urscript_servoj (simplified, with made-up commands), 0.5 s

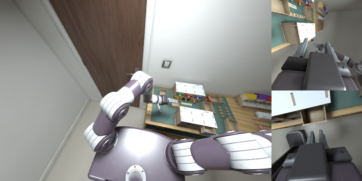R joints 72 39 52 64 48 26 -116, 259 -574 165, 35 0 -94, -1 -100 -1, 18. L joints -31 46 28 93 -51 -64 85, 420 -213 320, 20 -93 -31, -19 -34 92, 60. Torso joints 932. Base. Camera 12 10 968, 58 12 -81, 20 -98 0
right: servoj([1.2625, 0.6857, 0.9114, 1.1190, 0.8445, 0.4566, -2.0271])
right: rq_move(206)
left: servoj([-0.5431, 0.7982, 0.4957, 1.6243, -0.8879, -1.1138, 1.4912])
left: rq_move(93)
set_torso([0.932])
set_base([0.000, 0.000, 0.0000])

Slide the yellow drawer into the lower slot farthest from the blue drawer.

right: servoj([1.2599, 0.7848, 0.9333, 1.0258, 0.8874, 0.4329, -2.0722])
left: servoj([-0.5423, 0.7970, 0.4967, 1.6260, -0.8878, -1.1152, 1.4899])
set_base([0.000, 0.000, -0.0001])
